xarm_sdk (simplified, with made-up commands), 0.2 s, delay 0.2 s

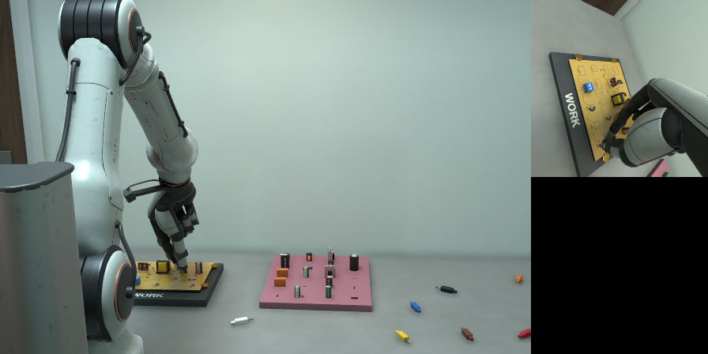R 661 36 95, 5 -28 -96, 79 60 -14, 0, tips 31 49 177, 31 79 176, 8 57 91, -14 53 83, -30 54 77. Base. Camera -658 -344 593, 96 14 -23, 13 -99 -3
arm.set_servo_cartesian([660.9, 36.4, 95.1, -171.8, 14.5, 129.3])
arm.set_gripper_position(0)
arm.move_thumb(31.2, 48.7, 177.3)
arm.move_index(30.7, 79.0, 176.1)
arm.move_middle(7.5, 57.4, 91.0)
arm.move_ring(-13.7, 53.5, 83.4)
arm.move_little(-30.2, 53.5, 77.3)
base.move(0.0, 0.0, 0.0)

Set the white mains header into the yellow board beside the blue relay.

arm.set_servo_cartesian([662.6, 87.9, 95.6, -170.6, 14.9, 118.6])
arm.set_gripper_position(1)
arm.move_thumb(30.9, 51.3, 176.6)
arm.move_index(30.2, 77.0, 175.5)
arm.move_middle(7.6, 57.5, 91.0)
arm.move_ring(-14.2, 53.6, 83.5)
arm.move_little(-29.2, 53.2, 77.6)
